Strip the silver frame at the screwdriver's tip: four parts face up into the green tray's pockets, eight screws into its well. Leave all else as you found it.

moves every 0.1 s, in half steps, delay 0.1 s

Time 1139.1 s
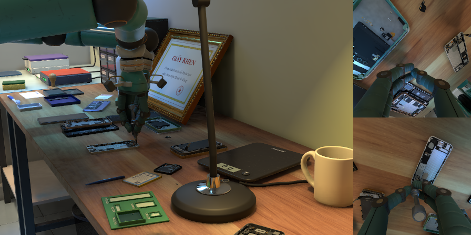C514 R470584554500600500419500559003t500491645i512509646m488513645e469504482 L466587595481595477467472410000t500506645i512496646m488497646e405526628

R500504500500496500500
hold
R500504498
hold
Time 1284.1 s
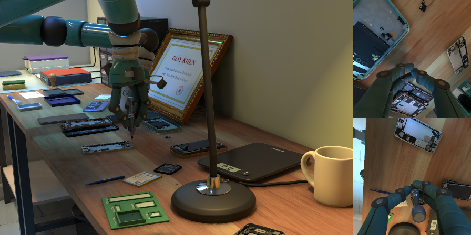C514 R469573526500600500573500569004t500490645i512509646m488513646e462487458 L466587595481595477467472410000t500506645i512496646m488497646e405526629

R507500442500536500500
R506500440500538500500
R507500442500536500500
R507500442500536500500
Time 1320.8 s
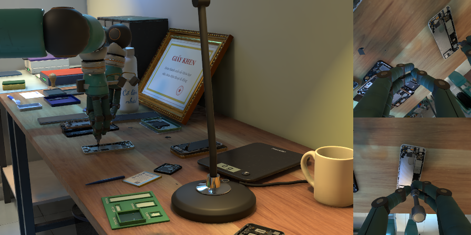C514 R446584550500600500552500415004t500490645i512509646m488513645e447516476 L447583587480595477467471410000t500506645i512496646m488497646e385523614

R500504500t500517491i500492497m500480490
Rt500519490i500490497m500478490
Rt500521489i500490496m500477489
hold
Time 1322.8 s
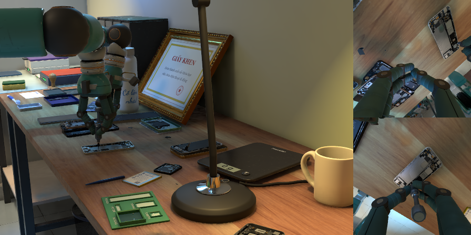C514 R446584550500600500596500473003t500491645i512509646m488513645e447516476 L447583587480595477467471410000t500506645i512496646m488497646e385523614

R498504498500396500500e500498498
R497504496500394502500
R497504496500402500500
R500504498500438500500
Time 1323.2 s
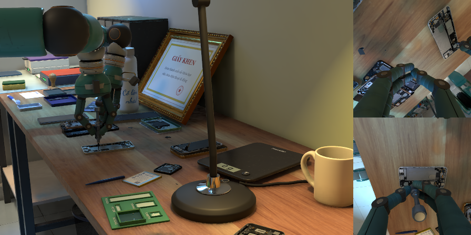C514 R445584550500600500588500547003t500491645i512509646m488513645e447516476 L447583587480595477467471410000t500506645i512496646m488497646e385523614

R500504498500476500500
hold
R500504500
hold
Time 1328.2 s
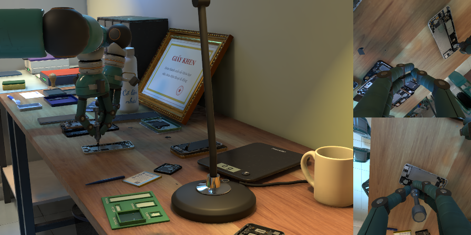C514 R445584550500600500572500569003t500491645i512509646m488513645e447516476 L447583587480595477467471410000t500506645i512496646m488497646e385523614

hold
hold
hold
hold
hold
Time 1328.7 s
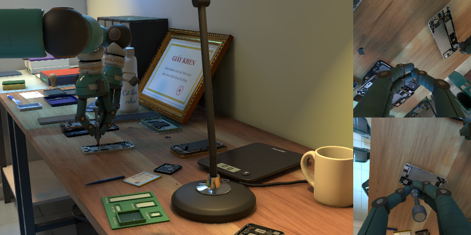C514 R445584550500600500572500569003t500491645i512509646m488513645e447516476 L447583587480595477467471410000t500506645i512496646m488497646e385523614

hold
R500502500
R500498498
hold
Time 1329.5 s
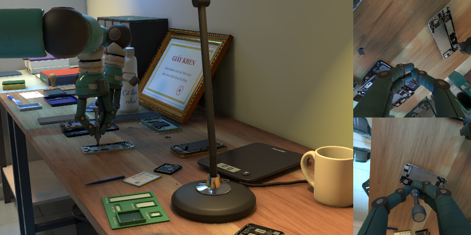C514 R445584550500600500572500569004t500490645i512509646m488513645e447516476 L447583587480595477467471410000t500506645i512496646m488497646e385523614

R500506500
Rt500515492i500494497m500482492
R500504500t500518491i500492496m500480491
Rt500520490i500490496m500479490
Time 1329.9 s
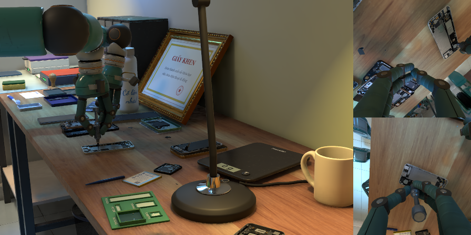C514 R445584550500600500572500569004t500490645i512509646m488513645e447515476 L447583587480595477467471410000t500506645i512496646m488497646e385523614

Rt500521489m500478490
hold
hold
hold
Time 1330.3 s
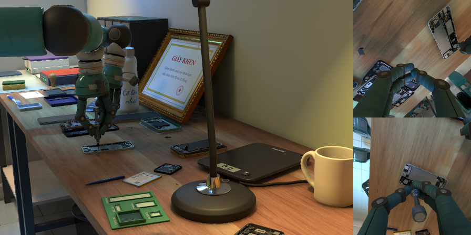C514 R445584550500600500572500569003t500491645i512509646m488513645e447515476 L447583587480595477467471410000t500506645i512496646m488497646e385523614

hold
hold
hold
hold
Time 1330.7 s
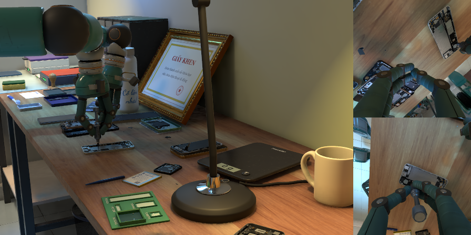C514 R445584550500600500572500569003t500491645i512509646m488513645e447515476 L447583587480595477467471410000t500506645i512496646m488497646e385523614

hold
hold
hold
R500504498500470500500
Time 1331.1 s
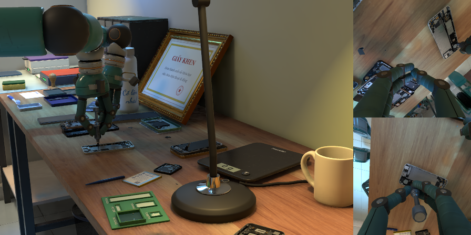C514 R445584550500600500572500569003t500491645i512509646m488513645e447515476 L447583587480595477467471410000t500506645i512496646m488497646e385523614

R500504498500438500500
R499504496498414502500
R499504496498402502500
R502504498500396500500e500496498
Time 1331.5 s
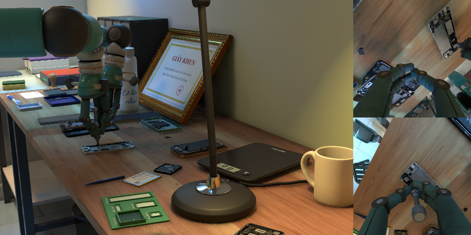C514 R444584549500600500523500597003t500491645i512509646m488513645e447516476 L447583587480595477467471410000t500506645i512496646m488497646e385523614

R501504496500394500500
R501504496500394500500
R504504497500394500500
R506504497500394500500e500498500
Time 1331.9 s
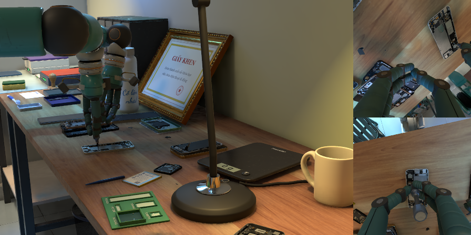C514 R445584549500600500457500591003t500491645i512509646m488513645e447516475 L447583587480595477467471410000t500506645i512496646m488497646e385523614

R506504497498402500500
R504504499498438500500
R500504500500476500500
hold
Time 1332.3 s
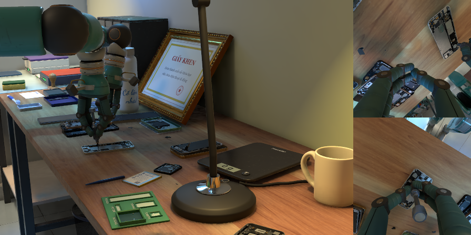C514 R445584549500600500415500553003t500491645i512509646m488513645e447515475 L447583587480595477467471410000t500506645i512496646m488497646e385523614

hold
hold
hold
hold
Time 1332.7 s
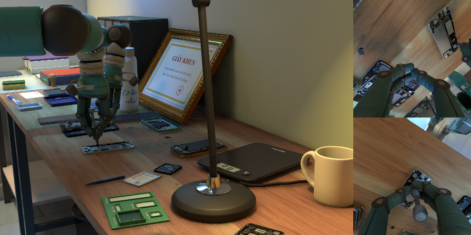C514 R445584549500600500415500553003t500491645i512509646m488513645e447515475 L447583587480595477467471410000t500506645i512496646m488497646e385523614

hold
hold
hold
hold
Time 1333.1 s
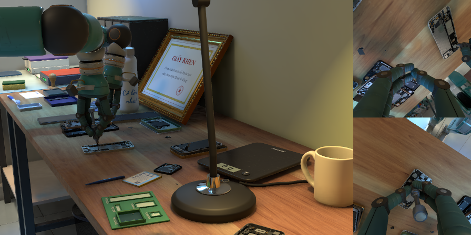C514 R445584549500600500415500553003t500491645i512509646m488513645e447515475 L447583587480595477467471410000t500506645i512496646m488497646e385523614

hold
hold
hold
R502504500498476502500
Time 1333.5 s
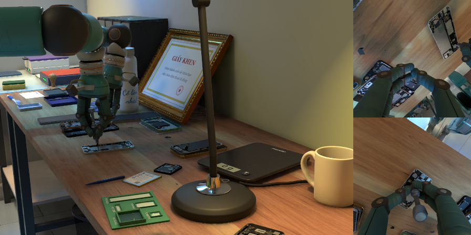C514 R445584549500600500415500553003t500491645i512509646m488513645e447515475 L447583587480595477467471410000t500506645i512496646m488497646e385523614

R504504499498450502500
R504504499500430500500
R502504500500420500500e500496500
R502504500500414500500
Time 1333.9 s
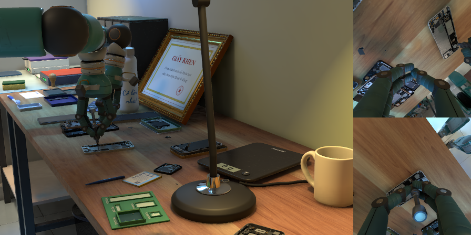C514 R446584549500600500400500509003t500491645i512509646m488513645e447515475 L447583587480595477467471410000t500506645i512496646m488497646e385523614

R504504501500414500500t500520489i500489495
R504504501500414500500
R502504502500414500500
R502504502498414500500e500498502
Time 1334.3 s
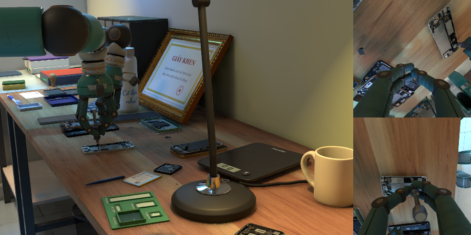C514 R447584549500600500414500449003t500491645i512509646m488513645e447516475 L447583587480595477467471410000t500506645i512496646m488497646e385523614

R502504502498414500500
R501504504500414500500
R500504502500420500500
R500504502500448500500
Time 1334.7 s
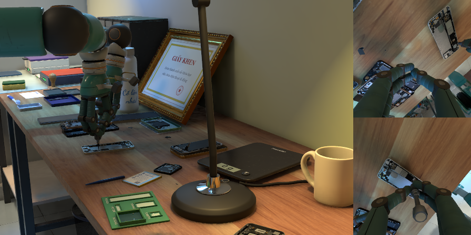C514 R447584550500600500459500409003t500491645i512509646m488513645e447516476 L447583587480595477467471410000t500506645i512496646m488497646e385523614

hold
hold
hold
hold
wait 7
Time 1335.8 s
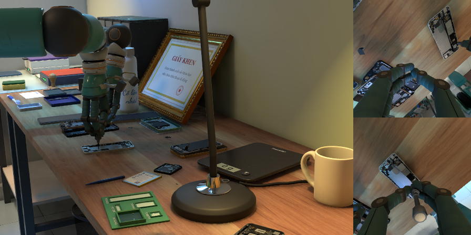C514 R447584550500600500467500406003t500491645i512509646m488513645e447516476 L447583587480595477467471410000t500506645i512496646m488497646e385523614

hold
R500500500
R500494500e500492500
R500486500e500486500
R500480500500506500500t500515493i500494497m500482492e500486500
R500488498500540500500t500514494i500495498e500492498
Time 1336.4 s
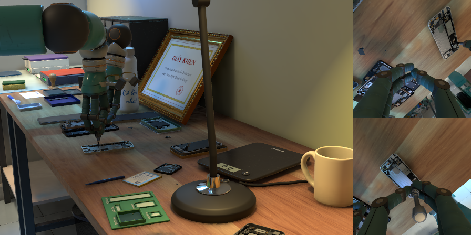C514 R447582550500600500467500406003t500491645i512509646m488513645e447514476 L447583587480595477467471410000t500506645i512496646m488497646e385523614

R502494498500580500500e500496498
R499500496500598500500m500483493
R499500496500602500500t500517492i500493497m500481492
R497500496500602500500t500519490i500491496m500480490e501496494
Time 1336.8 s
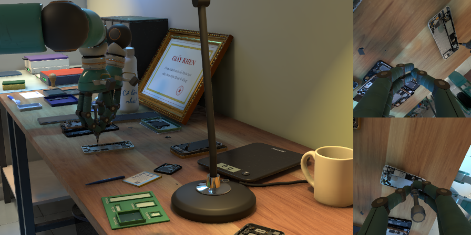C514 R447581549500600500416500446004t500490645i512509646m488513646e447514475 L447583587480595477467471410000t500506645i512496646m488497646e385523614

R497500496500602500500t500521489i500489495m500478489
R498500498500602500500
R498498498500594500500
R498500498500560500500t500520489
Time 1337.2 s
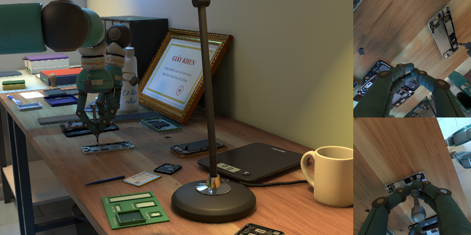C514 R446581548500600500401500516003t500491645i512509646m488513645e448514474 L447583587480595477467471410000t500506645i512496646m488497646e385523614

R498500500500522500500
Rt500518491i500491497m500479491
Rt500514494i500495498m500483493
hold
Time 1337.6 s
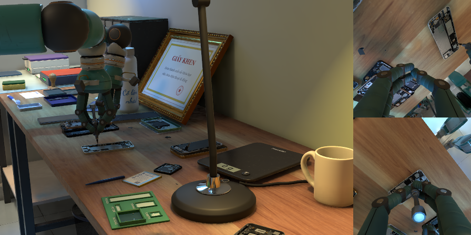C514 R446581548500600500403500526003t500491645i512509646m488513646e448514474 L447583587480595477467471410000t500506645i512496646m488497646e385523614

Rt500514493
hold
hold
hold
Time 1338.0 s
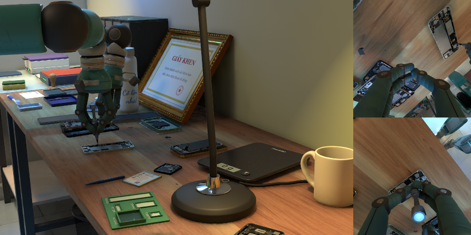C514 R446581548500600500403500526004t500491645i512509646m488513646e448514474 L447583587480595477467471410000t500506645i512496646m488497646e385523614

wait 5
R498500500500544500500e500494498
R498500498500586500500
R496500501500604500500t500515492i500493497m500482492
R496500501500606500500t500517491i500491496m500480491e500498500
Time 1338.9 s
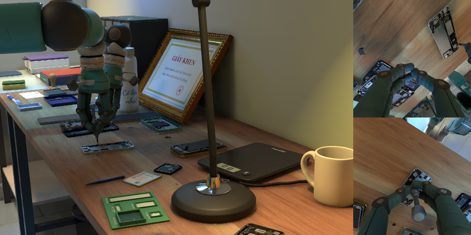C514 R446581548500600500427500569004t500491645i512509646m488513646e448513474 L447583587480595477467471410000t500506645i512496646m488497646e385523614

R496500503500606500500t500519490i500489496m500478490
R496500503500606500500t500520489i500489495m500478489
R496500503500606500500e499498504
R498500502500604500500
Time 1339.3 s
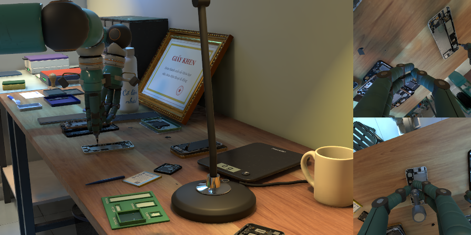C514 R445581549500600499497501600003t500491645i512509646m488513645e447513475 L447583587480595477467471410000t500506645i512496646m488497646e385523614

R499500504500604500500
R499502504500606500500e501498504
R501498504500606498500
R501498504500606500500
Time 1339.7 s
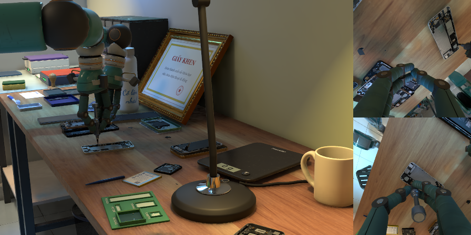C514 R445581550500600499568501574003t500491645i512509646m488513645e447513476 L447583587480595477467471410000t500506645i512496646m488497646e385524614

R503498504502606500500
R503502504500606500500e499494504
R502502502500604500500
R503498504500604500500
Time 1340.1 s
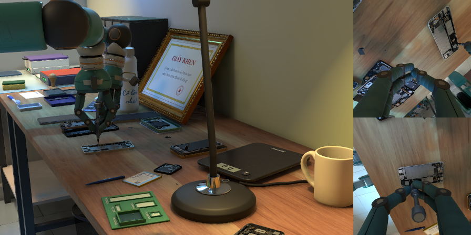C514 R445581550500600500600500505003t500491645i512509646m488513645e447512477 L447583587480595477467471410000t500506645i512496646m488497646e385523614

R504500501500606500500
R504500501500606498500
R504500499500606498500e500496500
R504500499500598500500
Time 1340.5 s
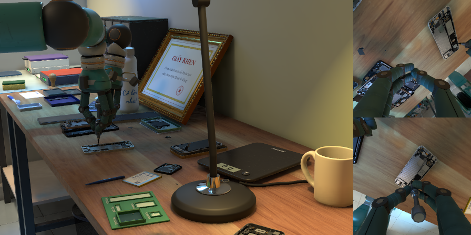C514 R446581551500600499575500433003t500491645i512509646m488513645e447513477 L447583587480595477467471410000t500506645i512496646m488497646e385523614

R502506500500562500500
R498512500500522500500
R496512501500504500500t500518490i500491496m500480490
R498510500t500514494i500495498m500483493
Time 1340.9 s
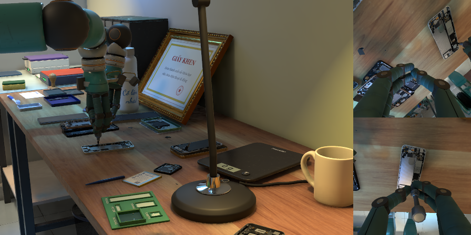C514 R446583551500600500553500415003t500491645i512509646m488513645e447514477 L447583587480595477467471410000t500506645i512496646m488497646e385523614

R500508500
Rt500514493
R500504500t500516492i500494497m500482492
R500506500t500515493m500483493
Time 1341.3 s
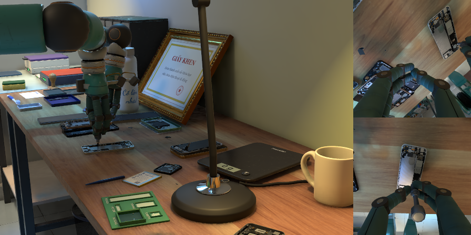C514 R446584551500600500553500415004t500490645i512509646m488513645e447514477 L447583587480595477467471410000t500506645i512496646m488497646e385523614

Rt500515492m500482492
Rt500517491i500492497m500480491
Rt500520490i500490496m500479490
Rt500520489i500489495m500478489
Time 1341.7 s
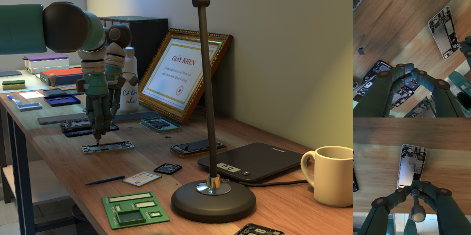C514 R446584551500600500553500415003t500491645i512509646m488513645e447514477 L447583587480595477467471410000t500506645i512496646m488497646e385523614

hold
hold
hold
hold
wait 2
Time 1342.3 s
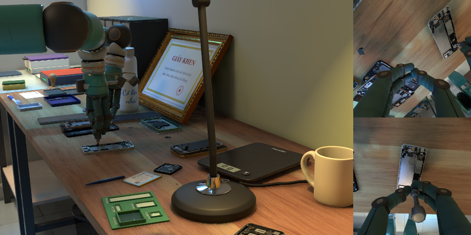C514 R446584551500600499553500415003t500491645i512509646m488513645e447514477 L447583587480595477467471410000t500506645i512496646m488497646e385523614

hold
hold
hold
hold
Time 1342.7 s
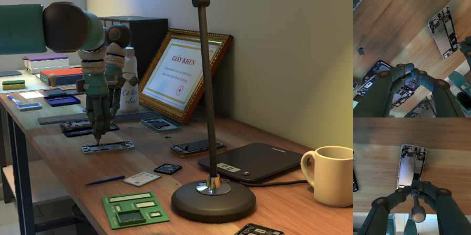C514 R446584551500600499553500415003t500491645i512509646m488513645e447514477 L447583587480595477467471410000t500506645i512496646m488497646e385523614

R500500500
R500498500
hold
R502498500t500515493i500494498m500482492
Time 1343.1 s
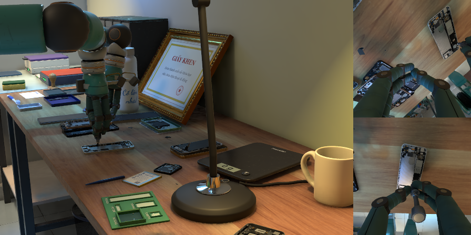C514 R446584551500600499553500415003t500491645i512509646m488513645e447514477 L447583587480595477467471410000t500506645i512496646m488497646e385523614

Rt500514493i500495498
R500502500
R500504500m500483493
R500504500
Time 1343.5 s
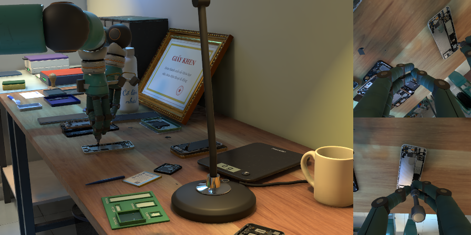C514 R446584551500600500553500415004t500490645i512509646m488513645e447514477 L447583587480595477467471410000t500506645i512496646m488497646e385523614

Rt500516492m500482492
Rt500518491i500492497m500480491
Rt500520490i500490496m500479490
Rt500521489i500489496m500478490
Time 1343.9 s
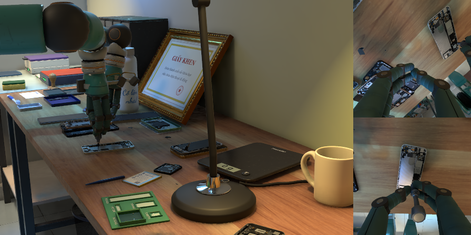C514 R446584551500600500553500415003t500491645i512509646m488513645e447514477 L447583587480595477467471410000t500506645i512496646m488497646e385523614

hold
hold
hold
hold
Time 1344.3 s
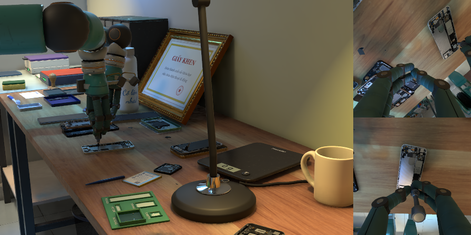C514 R446584551500600500553500415003t500491645i512509646m488513645e447514477 L447583587480595477467471410000t500506645i512496646m488497646e385523614

hold
hold
hold
hold
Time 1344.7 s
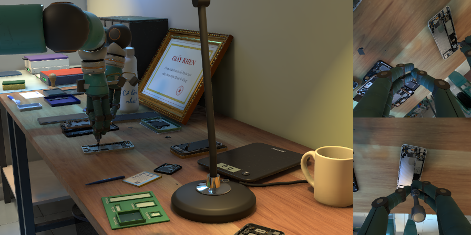C514 R446584551500600500553500415003t500491645i512509646m488513645e447514477 L447583587480595477467471410000t500506645i512496646m488497646e385523614

hold
hold
R498504500500470500500
R496504501500438500500e500498500
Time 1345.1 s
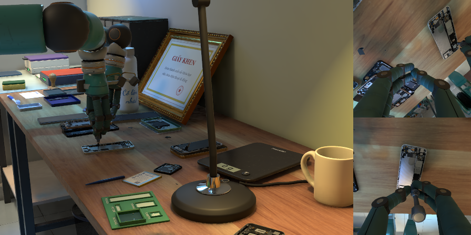C514 R446584551500600500560500420003t500491645i512509646m488513645e447514477 L447583587480595477467471410000t500506645i512496646m488497646e385523614

R496504501500416500500
R496504501500404500500
R496504499500396502500e500500500
R496504499498394502500
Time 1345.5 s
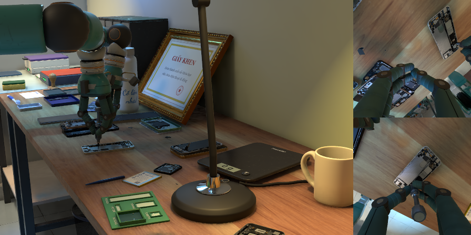C514 R445584551500600500597500475003t500491645i512509646m488513645e447514477 L447583587480595477467471410000t500506645i512496646m488497646e385523614

R496504499500396500500
R495504497500396500500
R497504494500396500500e501498494
R497504496500402500500
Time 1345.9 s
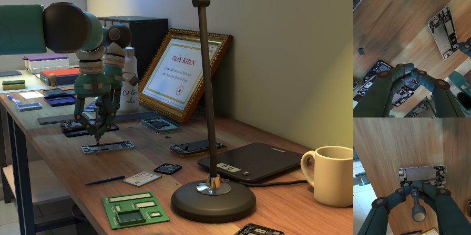C514 R444584551500600500592500540003t500491645i512509646m488513645e447514477 L447583587480595477467471410000t500506645i512496646m488497646e385523614

R498504498498438500500
R500504498498476500500
hold
hold
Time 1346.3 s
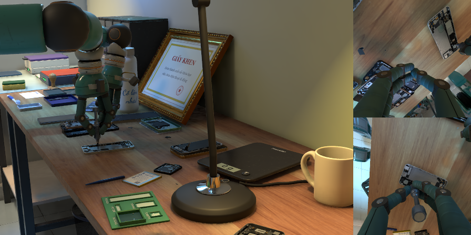C514 R444584550500600500571500571003t500491645i512509646m488513645e447514477 L447583587480595477467471410000t500506645i512496646m488497646e385523614

hold
hold
hold
hold
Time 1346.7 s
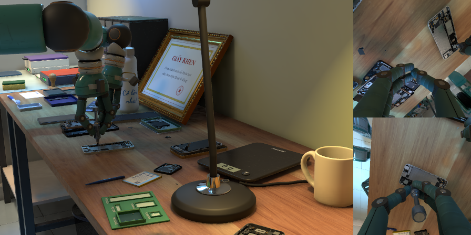C514 R444584550500600500571500571003t500491645i512509646m488513645e447514477 L447583587480595477467471410000t500506645i512496646m488497646e385523614

hold
hold
hold
hold
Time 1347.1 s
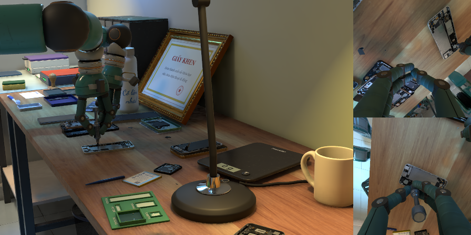C514 R444584550500600500571500571003t500491645i512509646m488513645e447514477 L447583587480595477467471410000t500506645i512496646m488497646e385523614

hold
R500502500
R500498500
hold
